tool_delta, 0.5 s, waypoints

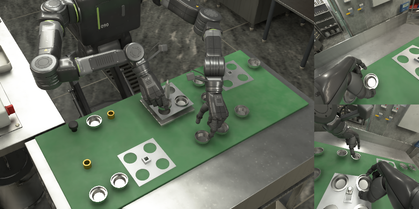R 32 985 966, 33 94 11, 30 0 -95, 33, tips 15 13 125, 15 78 125, 6 45 64, -10 41 58, -21 41 53. L 174 1004 856, -31 94 -14, -42 0 91, 44, tips 15 -6 124, 15 -87 126, 6 -43 74, -10 -40 66, -21 -39 60. Base. Camera 1079, 1 72 70, 100 -1 0

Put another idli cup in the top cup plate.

R495502515500500500485t501509499i501493499m500500500r500500500l500500500 L492499523500500500501t500500500i500500500m500500500r500500499l500500500 B500500500
